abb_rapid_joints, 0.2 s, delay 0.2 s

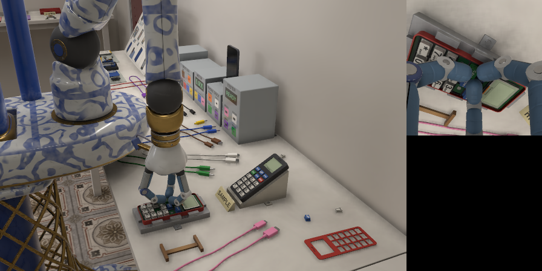R joints 51 33 -13 140 41 10 -102, 189 -260 28, -1 0 -100, 100 -1 -1, 8, tips 0 -12 133, 11 6 133, -11 6 133. Torso joints 590. Base. Camera -22 -981 567, 34 83 -45, 93 -38 0
MoveAbsJ [50.5,33.2,-13.5,139.8,41.5,10.4,-102.4], vmax, fine, tool0;
g_MoveTo 8.1;
Set_thumb [0.0,-11.6,132.6];
Set_index [10.6,5.8,132.7];
Set_middle [-10.9,6.1,132.6];
Set_torso [590.5];
Set_base [0.0,0.0,0.0];

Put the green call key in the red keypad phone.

Set_thumb [0.0,-12.6,132.6];
Set_index [11.6,5.8,132.8];
Set_middle [-11.8,6.1,132.7];
Set_base [-0.1,0.0,0.0];
